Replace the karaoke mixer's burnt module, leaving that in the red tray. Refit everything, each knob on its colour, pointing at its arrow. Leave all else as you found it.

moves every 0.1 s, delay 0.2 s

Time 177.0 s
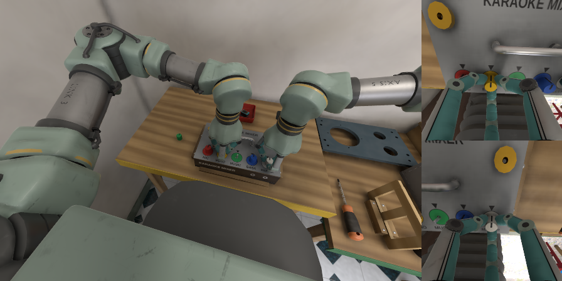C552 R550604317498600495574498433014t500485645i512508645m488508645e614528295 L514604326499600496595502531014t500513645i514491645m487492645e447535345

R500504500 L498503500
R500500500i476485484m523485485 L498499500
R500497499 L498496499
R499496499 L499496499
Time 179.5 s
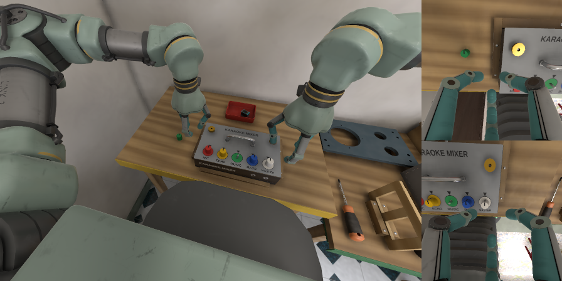C552 R556582314499600496574498433058t500462647i532518647m468518647e617514285 L486593344501600499596500528033t500524647i522487647m479488646e418527336

R539499489502502499500 L472529518
R536499490502501499500 L482534511
R528499491502501499500 L492534505
R521500493 L497530502501500500500
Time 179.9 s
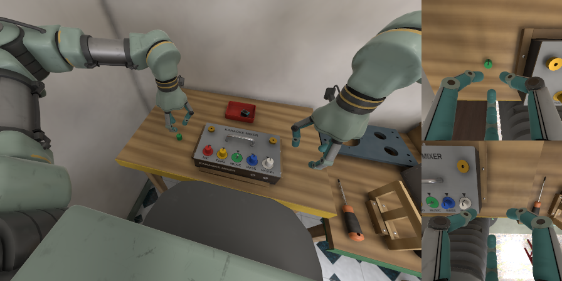C552 R570582311499600499572499431060t500462647i533519647m467519647e627515273 L473600353500600499596500527033t500524647i522487647m479488646e407531331

R511499496 L499519500
hold
hold
hold
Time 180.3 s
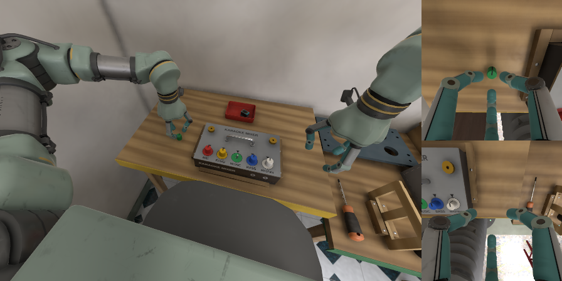C552 R577582309500600500572500430060t500462647i533519647m467519647e632516266 L471610354500600500596500527033t500524647i522487647m479488646e406537332

hold
hold
L501498498
hold
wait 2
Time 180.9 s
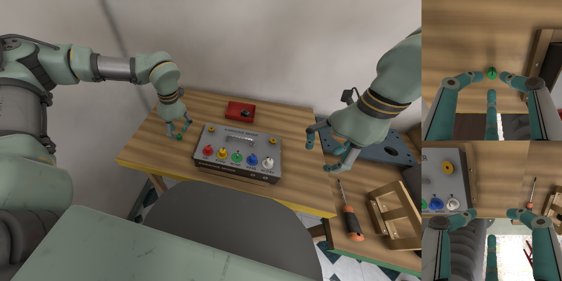C552 R577582309500600500572500430060t500462647i533519647m467519647e632516266 L471610354500600500596500527033t500524647i522487647m479488646e406537332

L500506500
L500514501t500496500i496502500m503502500
L500521500t500495500i496503500m504502500
R500499499 L500521500t500495500i496503500m504502500
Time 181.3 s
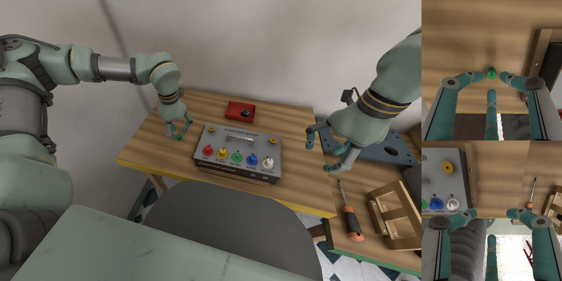C552 R577582309500600500572500430060t500462647i533519647m467519647e632516266 L472610354500600500596500527033t500524647i522487647m479488646e406537332

L500514499t500495500i496503500m504503500
Lt500495500i495502500m504503500
Lt500495500i495502500m504503500
Lt500499500i499500500m501500500
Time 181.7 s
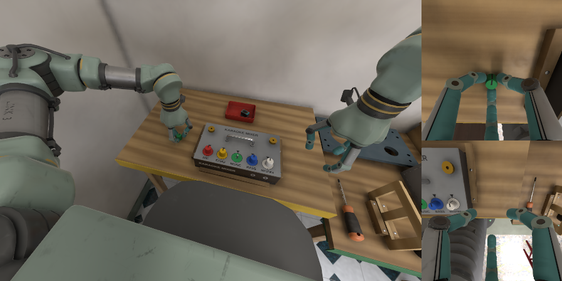C552 R577582309500600500572500430060t500462647i533519647m467519647e632516266 L472618354500600500596500527021t500518647i517491647m483490647e406541333

Lt500494497i492505496m508504496
L499498499t500488494i484510491m516509491
L499488499t500484491i479512486m520512487
L500475499i480511487
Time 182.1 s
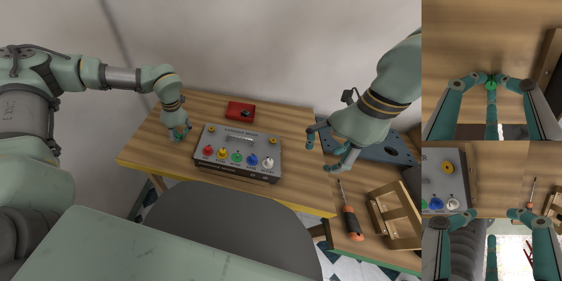C552 R577582309500600500572500430060t500462647i533519647m467519647e632516266 L472618354500600500596500527017t500515646i515491647m485491647e406541333

L502456498t500486492
L505444496i481511488m519510489
L517442489
L530451481500499500500
